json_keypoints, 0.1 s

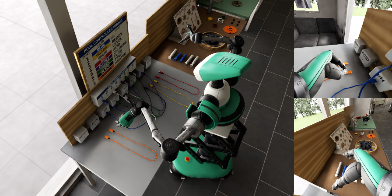R 494 -399 264, 70 1 -71, 1 -100 0, 96, tips 15 -12 123, 21 106 124, 4 106 125, -13 107 122, -28 104 102. L 545 442 133, 63 3 -77, 6 -100 2, 0, tips 15 -40 124, 17 -51 126, 6 -44 69, -10 -41 61, -21 -40 55. Base. Camera -14 975 1353, 32 -52 -79, -85 -53 0
{"right": {"points": [409.9, -399.7, 348.9, 494.0, -341.0, 263.9, 494.7, -457.0, 263.5], "thumb": [15.0, -12.1, 123.0], "index": [21.1, 105.7, 124.2], "middle": [4.0, 106.4, 125.3], "ring": [-12.5, 106.8, 121.6], "little": [-28.2, 104.4, 102.2]}, "left": {"points": [468.5, 439.2, 226.3, 545.2, 432.2, 133.7, 543.9, 452.2, 133.3], "thumb": [15.1, -39.6, 124.2], "index": [17.0, -51.1, 125.6], "middle": [6.3, -43.8, 68.6], "ring": [-9.9, -40.9, 60.9], "little": [-21.5, -39.7, 55.4]}, "base": [0.0, 0.0, 0.000]}

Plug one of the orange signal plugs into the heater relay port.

{"right": {"points": [410.1, -400.1, 348.7, 494.3, -341.4, 263.7, 494.9, -457.4, 263.3], "thumb": [14.9, -12.0, 123.1], "index": [21.1, 105.6, 124.3], "middle": [3.9, 106.3, 125.3], "ring": [-12.6, 106.7, 121.6], "little": [-28.2, 104.3, 102.2]}, "left": {"points": [472.6, 438.1, 180.7, 549.5, 431.1, 88.3, 548.2, 451.4, 87.9], "thumb": [15.1, -44.3, 122.8], "index": [17.5, -46.1, 123.6], "middle": [6.3, -43.8, 69.1], "ring": [-10.0, -41.0, 61.3], "little": [-21.1, -39.7, 55.4]}}
